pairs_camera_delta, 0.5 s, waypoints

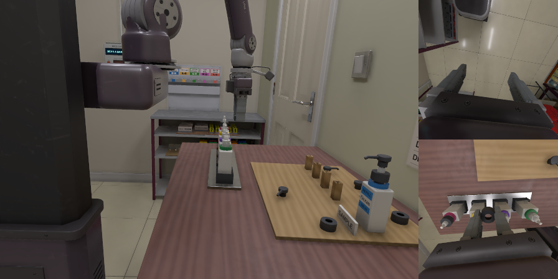R 97 -74 840, -3 97 25, 10 25 -96, 30. L -569 -233 963, -4 97 25, -100 -3 -2, 94. Base. Camera 310, 4 -97 -25

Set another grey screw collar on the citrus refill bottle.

R: position x=-42 y=-21 z=+36 rotation rx=+1.2 ry=-32.3 rz=-7.7 grip=-30 | L: position x=+1 y=+0 z=+0 rotation rx=+0.1 ry=+0.0 rz=-0.1 | base forward=+0 left=+0 turn_left=+0.0
